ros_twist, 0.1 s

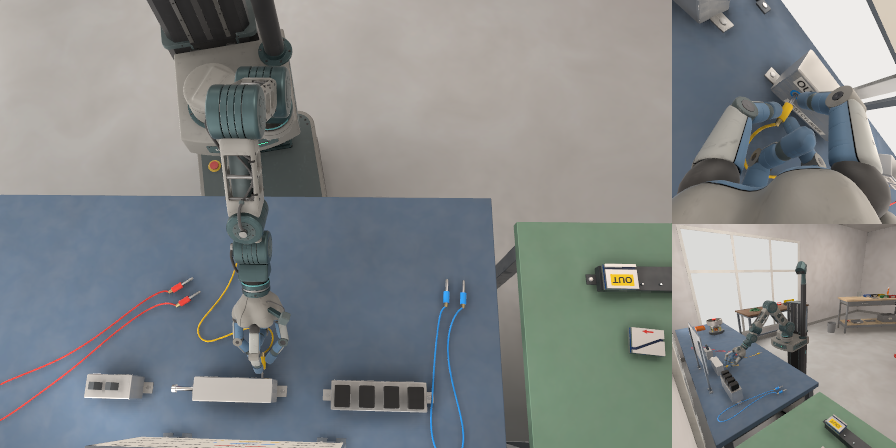R 705 35 42, 78 -13 -62, -17 -99 0, 9, tips 0 -17 158, 37 0 158, 0 11 157, 24 0 99. Base. Camera 833 244 1292, -31 0 -95, 16 99 -5

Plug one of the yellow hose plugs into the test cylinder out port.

twist: {linear: {x: -0.030, y: 0.008, z: 0.000}, angular: {x: 0.00, y: 0.00, z: 0.00}}
gripper: {position: 0.003}
thumb: {thumb_x: 0.000, thumb_y: 0.000, thumb_z: 0.000}
index: {index_x: 0.000, index_y: 0.000, index_z: 0.000}
middle: {middle_x: 0.000, middle_y: 0.000, middle_z: 0.000}
ring: {ring_x: 0.000, ring_y: 0.000, ring_z: 0.000}
cmd_vel: {linear: {x: 0.000, y: 0.000}, angular: {z: 0.00}}
